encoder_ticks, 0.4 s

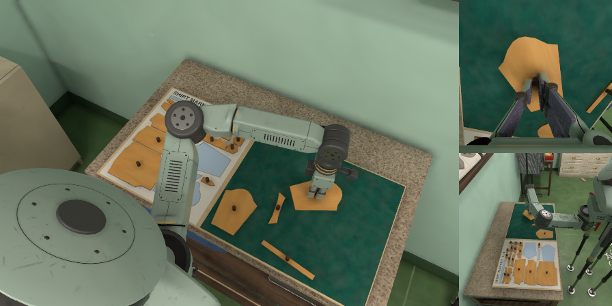R joints -35 110 85 105 70 89 -3, 673 -163 87, 1 0 -100, -93 -38 -1, 11. Torso joints 617. Base. Camera 136 -262 1042, 44 34 -84, 59 -81 -2
1647,3302,3013,3244,2840,3066,2017,11,617,0,0,2048

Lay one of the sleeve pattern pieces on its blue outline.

1456,3296,2975,3342,2829,3065,1642,0,618,0,0,2048
